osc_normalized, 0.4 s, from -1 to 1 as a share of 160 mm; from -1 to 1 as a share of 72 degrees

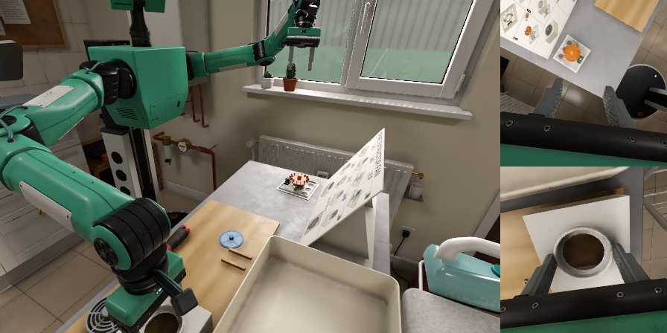R 592 -698 84, 1 1 -100, -13 -99 -1, 77. L 673 52 433, 6 -37 -93, -98 -19 1, 56. Base. Camera 810 -886 525, -28 84 -47, 94 33 3

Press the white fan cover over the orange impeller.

[0.006, 0.000, 0.074, 0.000, 0.000, 0.000, -0.22, 0.000, 0.000, 0.000, 0.000, 0.000, 0.000, -0.01, 0.000, 0.000, 0.000]
